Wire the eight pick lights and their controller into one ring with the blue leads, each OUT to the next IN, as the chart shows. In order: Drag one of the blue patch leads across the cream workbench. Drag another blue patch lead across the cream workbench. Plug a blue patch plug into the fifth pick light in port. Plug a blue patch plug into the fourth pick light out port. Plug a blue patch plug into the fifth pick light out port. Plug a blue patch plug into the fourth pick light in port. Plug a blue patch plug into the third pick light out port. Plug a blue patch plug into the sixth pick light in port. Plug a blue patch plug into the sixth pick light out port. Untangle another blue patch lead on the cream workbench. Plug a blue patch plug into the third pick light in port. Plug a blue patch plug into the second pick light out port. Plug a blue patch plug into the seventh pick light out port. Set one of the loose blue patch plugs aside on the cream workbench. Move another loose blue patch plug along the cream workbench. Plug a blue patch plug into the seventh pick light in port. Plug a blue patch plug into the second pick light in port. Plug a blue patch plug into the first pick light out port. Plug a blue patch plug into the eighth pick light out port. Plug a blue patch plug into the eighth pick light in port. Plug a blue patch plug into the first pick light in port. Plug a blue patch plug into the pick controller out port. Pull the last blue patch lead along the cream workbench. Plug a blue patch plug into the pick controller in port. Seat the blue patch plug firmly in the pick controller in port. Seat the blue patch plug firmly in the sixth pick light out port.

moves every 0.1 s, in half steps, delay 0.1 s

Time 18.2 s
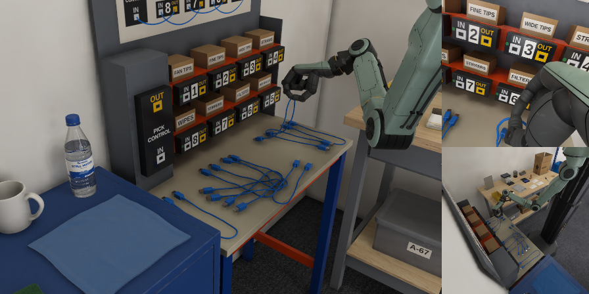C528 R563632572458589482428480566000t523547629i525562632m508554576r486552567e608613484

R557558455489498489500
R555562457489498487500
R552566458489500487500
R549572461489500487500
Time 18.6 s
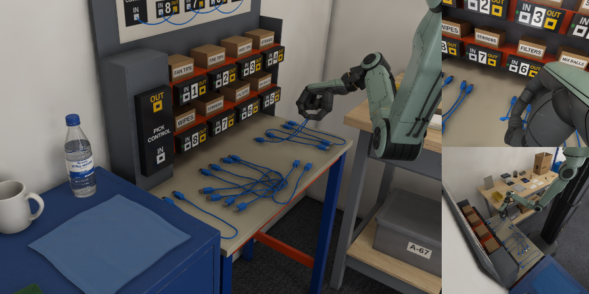C528 R576646562465590474427491567000t523547629i525562631m508554576r486552567e610616476

R545574464490500489500
R542576468492500492500
R537578470496500493500
R529578477
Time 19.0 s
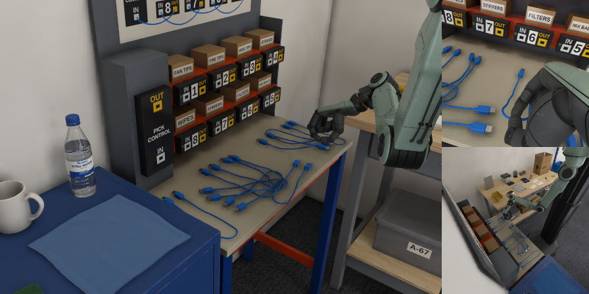C528 R585663554471591469426499568000t523547630i525562631m508554576r486552567e611617471

R521572483
R513558491
R507542496
R504522499
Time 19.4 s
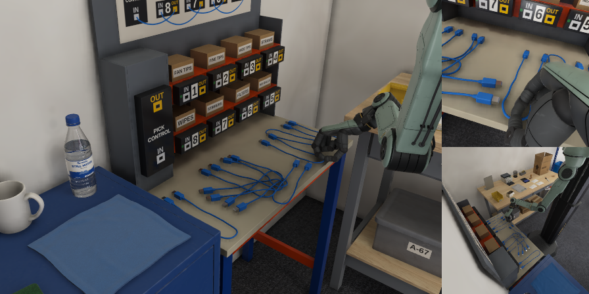C528 R589677552471591469426500567000t523547630i525562631m508554576r486552567e612618469

hold
hold
R498502499498500499500
Rt502514492i503487490m500499502r500499502
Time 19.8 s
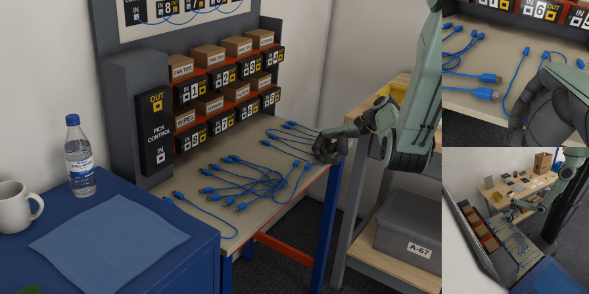C528 R589677552472591469426500567000t523547629i525562631m508554576r486552567e612618470

Rt500497499i500506498m500498505r500498506
Rt499481502i497521501m500497509r500498509
Rt498476502i496527501m500499507r500500508
Rt498475503i496524502m500500508r500499506
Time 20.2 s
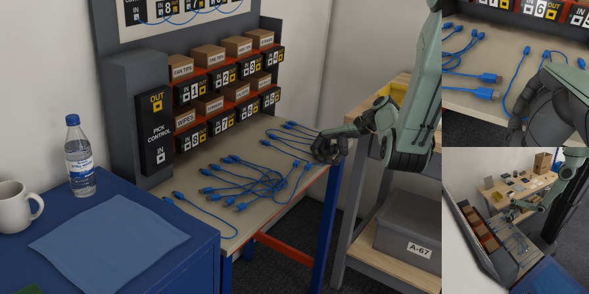C528 R589677552472591468426500567012t522533631i523578631m508551584r486550576e612618470

Rt499486501i498517501m500501506r500499504
R500502500t500496499i498512501
Rt500500499
Ri499506502
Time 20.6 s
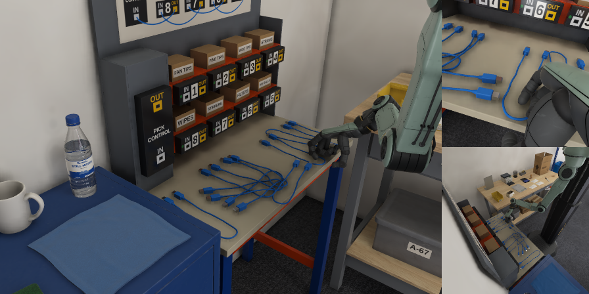C528 R589677552472591469426500567032t521521631i521593631m508552589r486549580e612618470

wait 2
Ri499503502
hold
Ri499502503
Ri499502503
Ri499501503
R499502498
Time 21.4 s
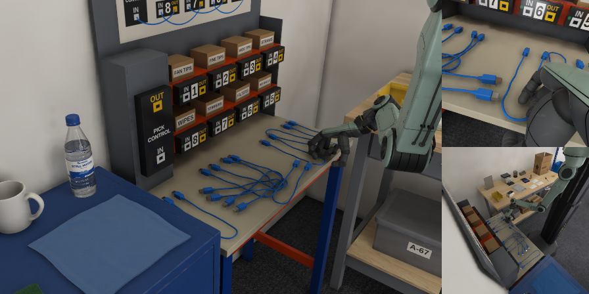C528 R589677552471591469426499567032t521521630i521593632m508552590r486549580e612618470

R499498498i499501502
R499488498
R498476499
R500464500i500498498
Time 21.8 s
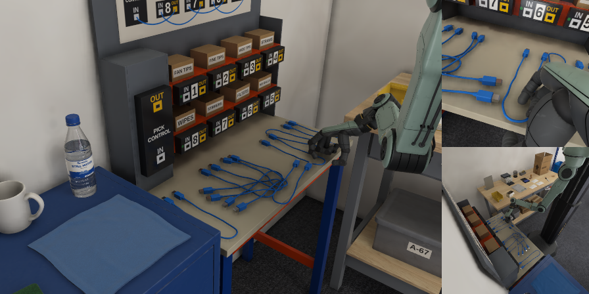C528 R589674552472591469426500567033t521521630i521594634m508552590r486549580e612618469

R500458500
R500468500
Ri500499499
R500498500
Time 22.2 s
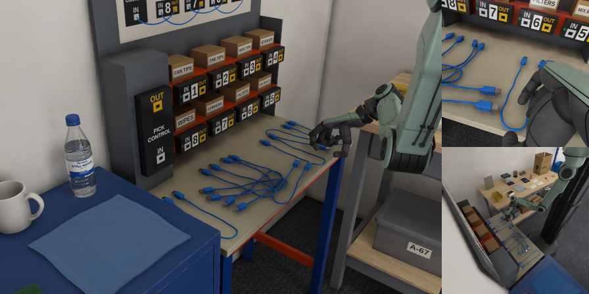C528 R589668552472591469426500567031t521521630i521591632m508552590r486549580e612618469

hold
Rt500501499i500499499
R493498513500506500500t501504498i501496498
R481494532500516500500t501508499i501493499
R472490551499526502500t501510499i501490499
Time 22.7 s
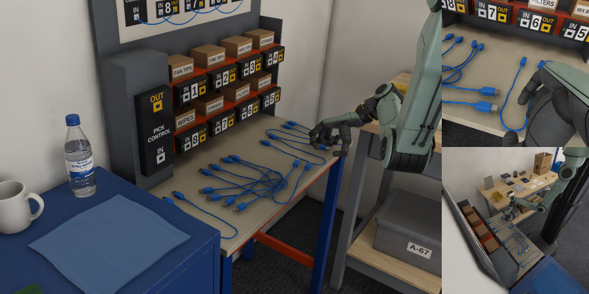C528 R588667554471591469429501570028t521523629i522589631m508552590r486549580e611618470

R465488563499534502500t500509500i501489500
R461488570501538502500t500506500i500495500
R459488570501538502500t500506500i500495500
R459490570501538502500t501497499i501497499
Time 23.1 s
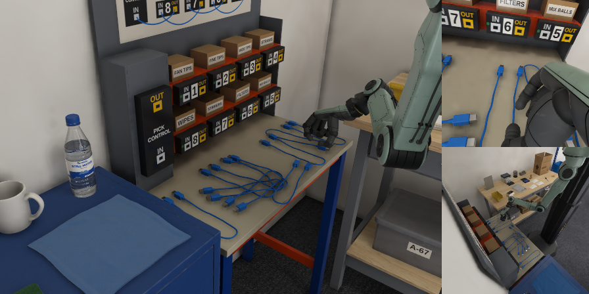C528 R580665568462590477449500586012t522534629i523578631m508552590r486549580e609617473

R461492570502538501500t500495500i500499500
R461492570500538500500t500497500i500498500
R458492572501538502500t500503500
R458492572501540502500
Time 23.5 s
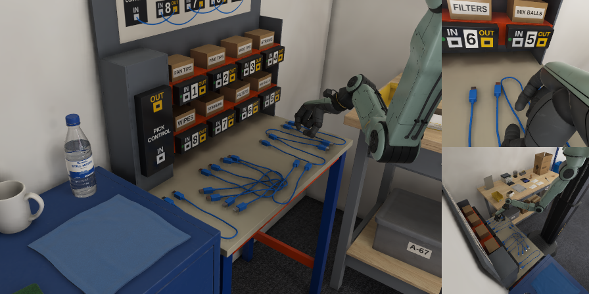C528 R571663585456589488475501597014t522531629i523576630m508552590r486549580e606615479

R459494570502540501500t500505500
R459494570502538501500t501504498i501495498m500500499r500500499
R459500570502538501500t500499500i500501500m499500500r501500500
R467518553502530501500t500501500i500501500
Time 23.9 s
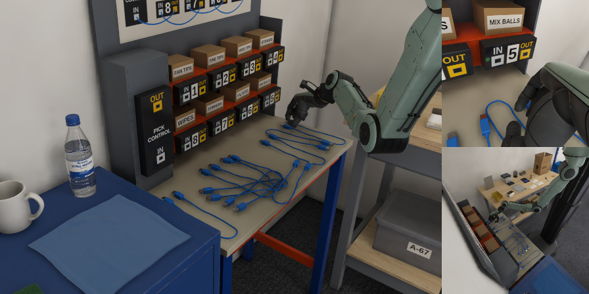C528 R562661601453588501503501600006t523537628i524573630m508552589r486549579e600612486

R482538528502516501500m500500501r500500501
R493534511
R499514502502504499500
hold
